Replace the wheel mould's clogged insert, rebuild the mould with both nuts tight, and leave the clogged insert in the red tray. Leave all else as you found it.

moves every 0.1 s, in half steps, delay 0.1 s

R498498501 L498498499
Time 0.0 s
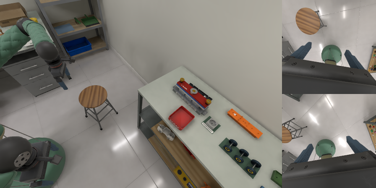C554 R415647267500600500520500402110e368612152 L389649381500600500521500402110e304613473

R498494501 L498494499
R498488501e506494506 L498488501e510494497
R498478499e506482506 L498478501e508484498
R496468499e506472506 L498468499e508474498
R496458499e508468506 L498458499e510466497
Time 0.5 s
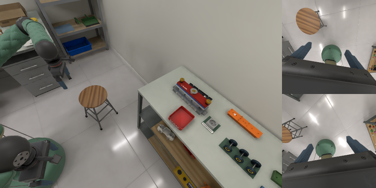C554 R415644267500600500520500402110e367608152 L389647381500600500521500402110e304609473

R498450501e509460508 L498450501e510460497
R500444500e509454508 L498444501e509456495
R498442501e507454508 L498442501e509454495
R498448501e507458508 L498448499e509456495
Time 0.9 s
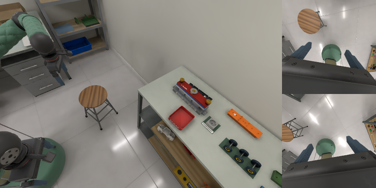C554 R415634267500600500520500402110e368599152 L389636381500600500521500402110e304599472

R498458499e509462508 L498458499e510464497
R498456499e508460506 L498456499e510462497
R498452501e508458506 L498452501e510458497
R496448501e507456508 L498448501e507456496
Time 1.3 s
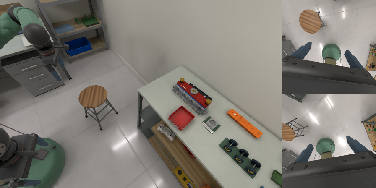C554 R415623267500600500520500402110e368589152 L389625381500600500521500402110e304590472

R496458499e507464508 L496458501e510466497
R498456499e509464508 L498456499e510464497
R498454501e509460508 L498454499e510460497
R498454501e509458508 L498454499e509458495
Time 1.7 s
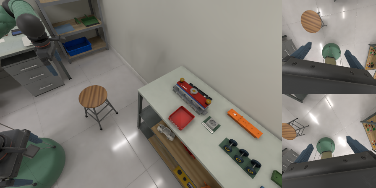C554 R415614267500600500520500402110e368581152 L389617381500600500521500402110e304581472

R498454501e509460508 L496454501e510460497
R498452499e509458508 L498452501e510460497
R498450501e509456508 L498452501e510458497
R496452501e507456508 L498452499e509458495
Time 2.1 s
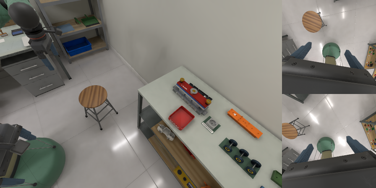C554 R415605267500600500520500402110e368571152 L389607381500600500521500402110e304572473

R496456501e507462508 L498456499e509462495
R498460499e509468508 L498462499e511468497
R498458499e509464508 L498458501e510464497
R498456501e509460508 L498454501e510462497
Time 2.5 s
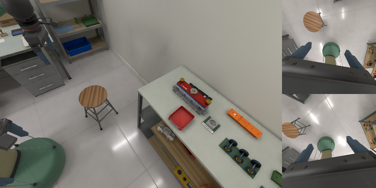C554 R415597267500600500520500402110e367563152 L389600381500600500521500402110e304563472

R498454501e509460508 L496454499e510460497
R498454499e509458508 L496454499e510458497
R496458499e508460506 L498458499e510460497
R496464499e509462508 L498464501e510464497
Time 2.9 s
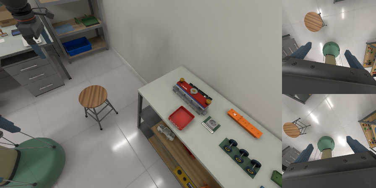C554 R415588267500600500520500402110e367553152 L389590381500600500521500402110e304554473

R498474501e509476508 L498476501e510476497
R498486501e509490508 L498486501
hold
hold
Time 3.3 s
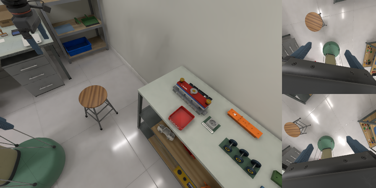C554 R415585267500600500520500402110e368550152 L389587381500600500521500402110e304550473

hold
hold
hold
R498496499 B501499500
B502498501
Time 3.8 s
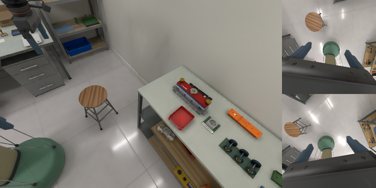C554 R415585267500600500520500402110e368550151 L389587381500600500521500402110e304550473

B504498502
B506497502
B508495503
B510493504
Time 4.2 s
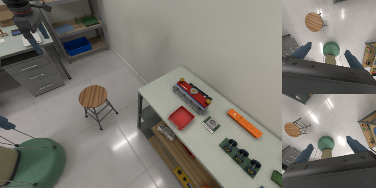C554 R418584267500600500521500402110e371550151 L391587381500600500521500402110e306550472

B512493504
L497496497 B514492505
B515491506
B517489506
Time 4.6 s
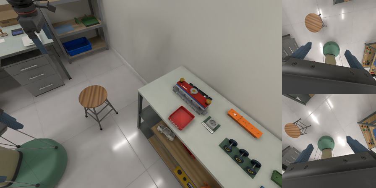C554 R424585268500600500523500403110e379550151 L396587381500600500523500403110e309550471

B519488507
B520488508
B522487508
B523486508
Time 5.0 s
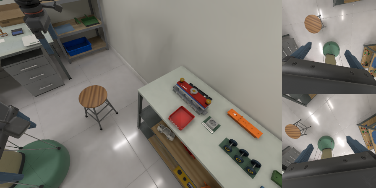C554 R433585268500600500524500403110e391550151 L402587381500600500524500403110e315550469

B525484509
B526484510
B527483510
B529482511
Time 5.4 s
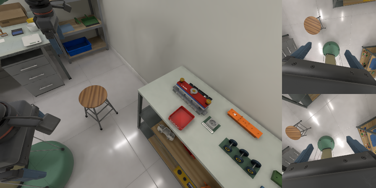C554 R446585270500600500527500404110e407550151 L413587381500600500527500404110e321550467

B531481511
B531481512
B532481512
B534480513
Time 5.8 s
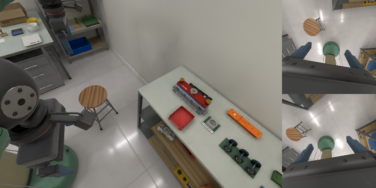C554 R460585271500600500530500405110e426550152 L423587382500600500530500405110e330550465

B534480512
B534479512
B536478513
B536478514
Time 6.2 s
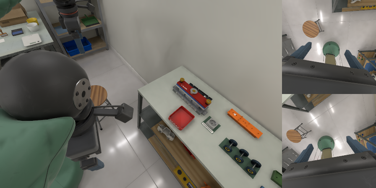C554 R476584274500600500534500406110e447550153 L435587383500600500534500406110e339550462

B537478514
B537477514
B538477514
B538477514
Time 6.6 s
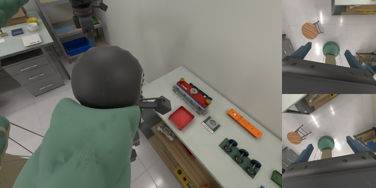C554 R494585278500600500537500407110e470550156 L448587385500600500537500407110e350550460

B538477514
B538477514
B538477514
B538477514
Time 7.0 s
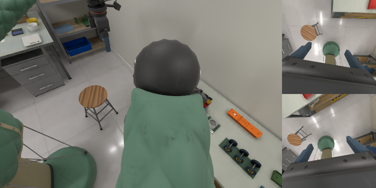C554 R511584282500600500541500409110e493550159 L462587388500600500541500409110e360550459

B537477514
B538477514
B537477514
B537478514
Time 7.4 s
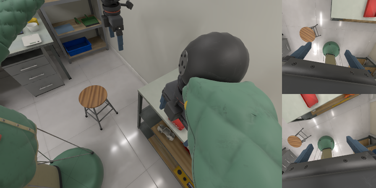C554 R531584288500600500545500411110e515550164 L477587391500600500545500411110e371550458

B536478513
B535479513
B535479513
B533480512
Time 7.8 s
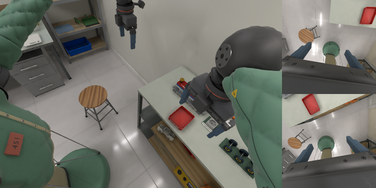C554 R548585293500600500549500413110e536550169 L489587395500600500549500413110e380550457

B533480512
B532480512
B530481511
B529482511
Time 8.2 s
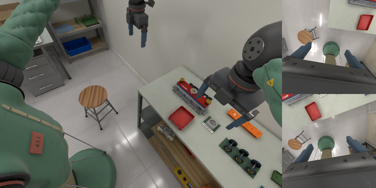C554 R562585299500600500552500414110e555550174 L500587398500600500552500414110e390550456

B528483511
B527484510
B526485509
B524486509
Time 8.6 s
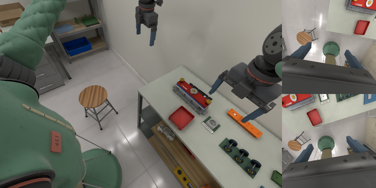C554 R573585303500600500554500416110e571550179 L509587401500600500554500416110e397550457

B523486509
B521487508
B519488507
B517489506
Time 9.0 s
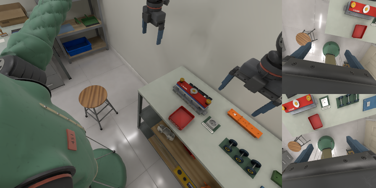C554 R583585308500600500556500417110e583550183 L516587404500600500556500417110e403550457

B515490506
B515491506
B513492505
B511494503
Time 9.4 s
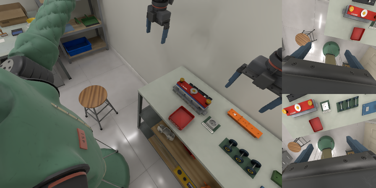C554 R589584311500600500557500418110e592550186 L521587406500600500557500418110e407550457

B509494503
B507495503
B505497502
hold
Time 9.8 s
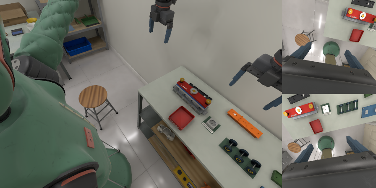C554 R593585313500600500558500419110e596550188 L524587407500600500558500419110e409550457

B501499501
hold
hold
hold
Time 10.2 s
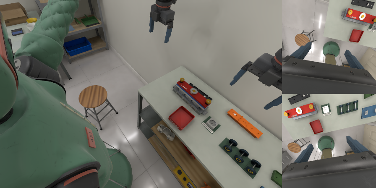C554 R594584313500600500558500419110e597550188 L524587407500600500558500419110e409550457

R502498506500524500460 L506484498500518500460
R503498511500552500460 L512470498500540500460
R506496519500582500460e504484528 L523450499500562500460
R508496525500602500460e502474533 L529438500500578500460
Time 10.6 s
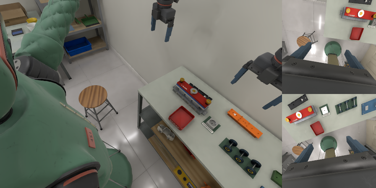C554 R595585315500600500528500404085e597548190 L527582407500600500536500407085e413549456

R512496534500614500465e504474541 L537442499500586500465
R514498540499620498500e504474549 L546460499500590500500
R516498545499618498500e504472555 L550492499500590500500
R518498545502620499500e503476551 L552524499500592500500
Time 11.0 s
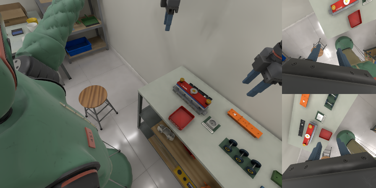C554 R598585322500600499457499410050e597541198 L535573407499600500482500402050e423548455

R518510545502620499500e503480551 L550558499499592498500
R515530543500618500500e506486553 L548582500499590498500e552552501
R515548543499618498500e508494554 L548594498501590498500e552556501
R515564542499614498500e511500555 L548592498502588499500e552556499
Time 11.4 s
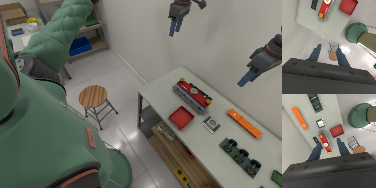C554 R602589332499600500404499473050e597537206 L546587407499600500425499434050e433557455

R515580542501616498500e511508557 L548594498500588500500e553560496
R515588542502614499500e512514561 L548592498500586500500e553558494
R515594542502616499500e513518565 L548594498499586498500e550558493
R517594541500616500500e513518569 L549594498499588498500e551556491
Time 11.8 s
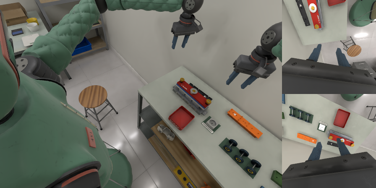C554 R606609342500600500421500562050e599538216 L558610407499600500400499498050e442568455

R517592541499614498500e511520572 L548592500499588498500e551556489
R515592542499612498500e510524574 L546590501501586498500e552556486
R515594542501616498500e509526579 L548592498502588499500e554556484
R515590542502614499500e509528577 L548592498500586500500e553554482
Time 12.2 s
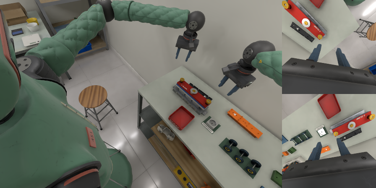C554 R610630351500600499493501600050e600541228 L569630408500600500419500558050e450579452

R515590537502614499500e507530579 L543590497499586498500e550552480
R512592534500614500500e504522553 L537590499499586498500e544552480
R508588527500606500500e505536572 L529586500499580498500e540550481
R506574521499588498500 L522574497500566500500
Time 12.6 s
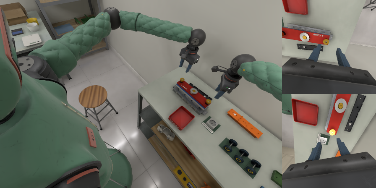C554 R613649358499600500566500575050e601545241 L577649408499600500466500594050e458588450

R504556513499560498500 L516554497501546498500
R500534506502530499500 L506534498501524498500
R498520499 L500518500
L498506499500500500500
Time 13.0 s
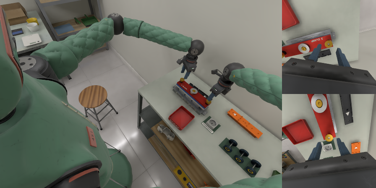C554 R614659361500600500584500553050e601548245 L580658408500600500487500599050e460592448

hold
hold
hold
hold
hold
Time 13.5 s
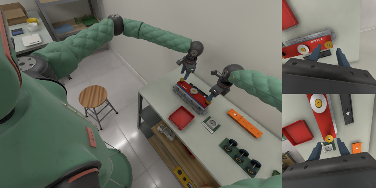C554 R614659360500600500584500554050e601548245 L580659408500600500487500599050e460592448

R498494499 L497494497
hold
L497494497
R498496499
hold
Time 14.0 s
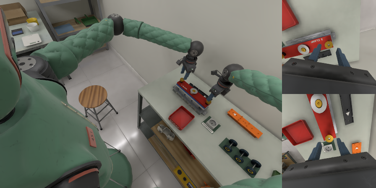C554 R614658360500600500584500554050e601548245 L579658407500600500487500599050e460592448

R498498499
R498510499500510500500 L499510498500506500500
R499528496500520500500 L501528498500514500500
R501540496499518498500 L501540498500512500500
R499542498 L499540498
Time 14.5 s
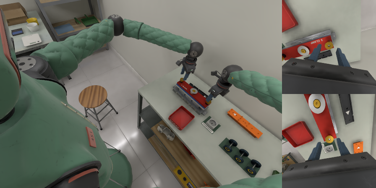C554 R614664360500600500589500545050e601550247 L580664407500600500493500600050e460595448

R498532501500502500500 L499530498e514516492
R498522499 L498522499e514516492
R497510497 L498508499e514514492
Le514514492
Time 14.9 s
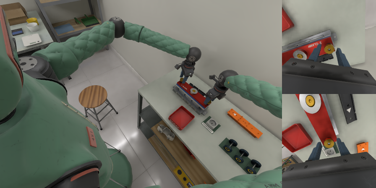C554 R614669360500600500589500545050e602553248 L580669407500600500493500600050e460597448

hold
hold
R500498500500500500468 L500498500500500500468
R500498500500494500500 L500498500500494500500
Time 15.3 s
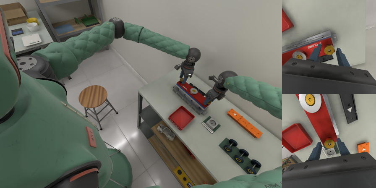C554 R614669360500600500589500545050e602553248 L580669407500600500493500600050e461597448

R498496499500462500500 L498498499500464500500
R498496499500428500500 L498496499500428500500e510514493
R496496499500404500500e519584480 L497496497500404500500
R498496499500392500500e520600475 L498496499500394500500e510512493
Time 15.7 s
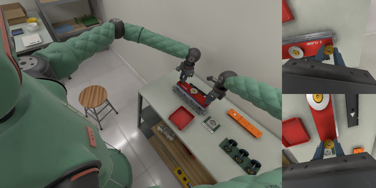C554 R614669360500600500562500578031e604559245 L580669407500600500452500588029e460598448

R497496497500388500500 L499498496500388500500
R498496499500386500500 L498498499502388499500
R496496499500386500500 L498498499502386499500e512514492
R498496499500388500500 L498498499500388500500
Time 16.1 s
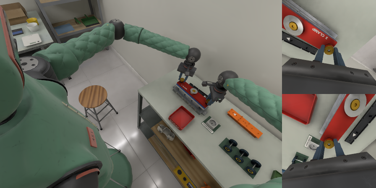C554 R614669360500600500495500600031e606568241 L580669407500600500406500535029e460600448

R497496497500390500500e502524514 L498498499500390500500
R497496497500386500500 L498498499500386500500
R497496497500386500500 L498498499500386500500
R497496497500388500500 L498498499500388500500e510516493
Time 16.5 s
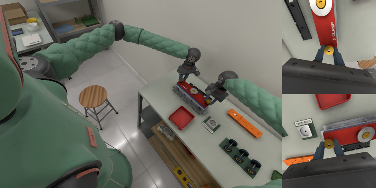C554 R614669360500600500425500566031e606570240 L580669407500600500410500457029e460602447

R497496497498388501500e500520515 L498498499500388500500
R497496497498386501500 L496498499500386500500
R497496497500388500500 L496498499500386500500
R497496497500388500500e500520515 L495498497500388500500e514522490
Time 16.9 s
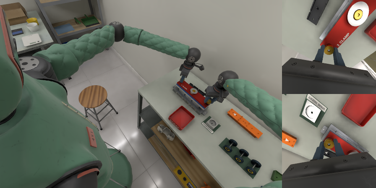C554 R614669360500600500400500491031e606573239 L580669407500600500469500405029e459604447

R497496497500390500500 L495498497500390500500
R497496497500388500500 L495498497500388500500e514520490
R497496497500388500500 L495498497500388500500
R497496497500386500500 L495498497500386500500e512516492
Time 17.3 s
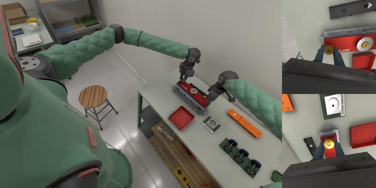C554 R614669360500600500437500423031e607574239 L580669407500600500547500412029e459607447

R497496497499386498500e500516519 L497498497500386500500
R498496499499388498500 L497498497500388500500
R498494499500386500500 L497498497500386500500
R498494499498388501500 L497498497500390500500e511526488
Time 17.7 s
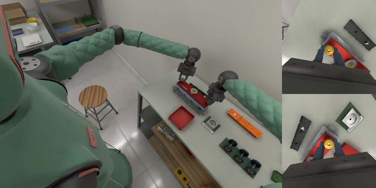C554 R614669360500600500513500401031e607576238 L580669408500600500596500474029e459609447

R498494499498388501500 L497498497500388500500
R498494499500390500500e499514517 L497498497500390500500e510518491
R498496499500412500500 L497498497500412500500
R498496499500446500500 L497498497500446500500
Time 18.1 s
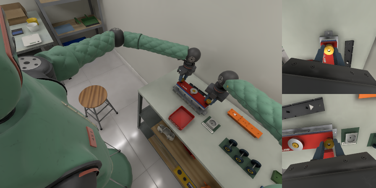C554 R614669360500600500579500439031e607577238 L580669408500600500587500549029e459612446

R498496499500474500500 L497498497500474500500
hold
R498496499500498500500
L497498497500500500500
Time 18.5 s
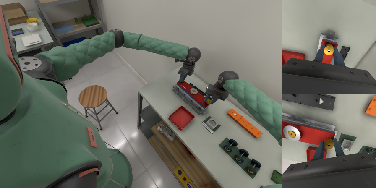C554 R614669360500600500589500454031e607577238 L580669407500600500577500564029e459613446

hold
R498496499500500500511 L497498497500500500513
hold
R498496499500502500500 L497498497500504500500
